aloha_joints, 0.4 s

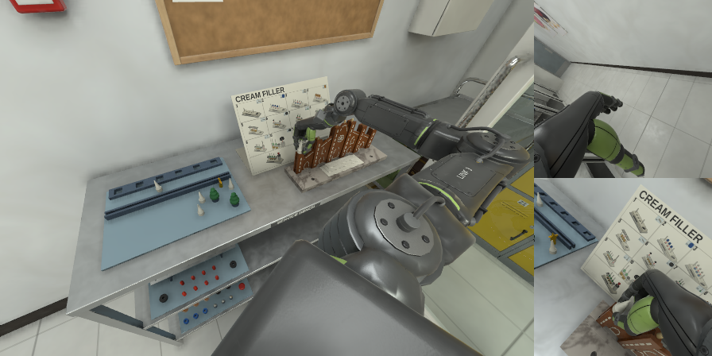R joints 102 114 -102 99 97 -53 -6, 322 -585 133, 4 15 -99, 98 -18 1, 7, tips 15 31 124, 15 60 126, 7 45 63, -10 43 56, -22 42 51. L joints -23 62 70 134 67 -113 37, 268 482 256, 1 1 -100, -85 -53 -1, 96, tips 15 12 123, 21 -106 124, 4 -106 125, -13 -107 122, -28 -104 102. Torso joints 442. Base. Head -52 46. Camera 69 -64 564, 43 -55 -72, -79 -61 0
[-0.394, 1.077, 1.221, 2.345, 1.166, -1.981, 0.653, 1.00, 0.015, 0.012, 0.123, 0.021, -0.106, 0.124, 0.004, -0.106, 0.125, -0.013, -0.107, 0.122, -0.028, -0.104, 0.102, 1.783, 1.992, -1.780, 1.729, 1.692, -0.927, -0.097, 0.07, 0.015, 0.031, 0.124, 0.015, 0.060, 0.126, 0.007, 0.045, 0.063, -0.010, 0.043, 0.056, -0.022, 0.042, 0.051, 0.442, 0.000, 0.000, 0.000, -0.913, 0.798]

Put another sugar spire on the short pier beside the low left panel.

[-0.394, 1.076, 1.221, 2.345, 1.166, -1.981, 0.653, 1.00, 0.015, 0.012, 0.123, 0.021, -0.106, 0.124, 0.004, -0.106, 0.125, -0.013, -0.107, 0.122, -0.028, -0.104, 0.102, 1.782, 1.993, -1.786, 1.729, 1.693, -0.920, -0.099, 0.00, 0.015, 0.035, 0.123, 0.016, 0.055, 0.125, 0.006, 0.045, 0.063, -0.011, 0.042, 0.057, -0.022, 0.042, 0.051, 0.442, 0.000, 0.000, 0.000, -0.912, 0.798]
